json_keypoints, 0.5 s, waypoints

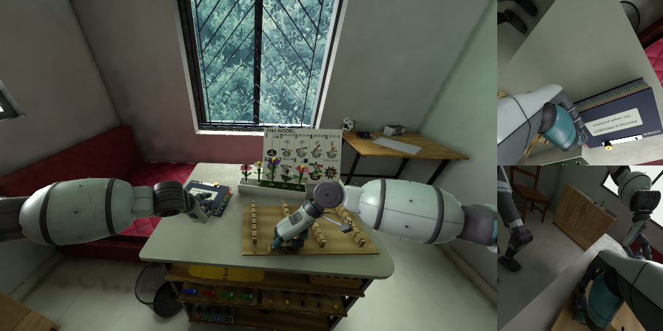R 584 -139 8, 0 -1 -100, -18 98 -1, 3, tips 24 41 132, 27 74 135, 9 54 87. L 764 167 77, 94 -25 -25, 30 19 94, 0, tips 22 -43 153, 24 -73 155, 9 -54 93. Base. Head 0 32. Camera 241 -1 572, 85 0 -53, 0 -100 0
{"right": {"points": [584.7, -138.6, 128.2, 586.5, -150.8, 8.2, 582.5, -128.1, 8.1], "thumb": [24.2, 40.7, 132.0], "index": [27.1, 74.0, 134.6], "middle": [8.8, 54.4, 87.0]}, "left": {"points": [651.2, 196.2, 106.9, 766.6, 168.4, 86.2, 760.5, 164.7, 67.3], "thumb": [21.7, -43.1, 153.4], "index": [24.0, -72.9, 154.9], "middle": [8.5, -54.3, 92.9]}, "base": [0.0, 0.0, 0.000], "head": [-0.001, 0.559]}

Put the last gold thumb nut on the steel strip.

{"right": {"points": [591.8, -132.8, 169.4, 593.2, -143.5, 49.4, 589.8, -123.8, 49.3], "thumb": [24.2, 43.7, 131.8], "index": [26.9, 71.1, 133.3], "middle": [8.8, 54.3, 80.3]}, "left": {"points": [651.2, 197.4, 98.7, 767.8, 170.7, 81.7, 759.4, 165.4, 55.5], "thumb": [21.6, -43.2, 153.3], "index": [22.3, -88.5, 157.0], "middle": [8.2, -54.4, 93.3]}, "base": [0.1, 0.0, 0.000], "head": [-0.002, 0.562]}
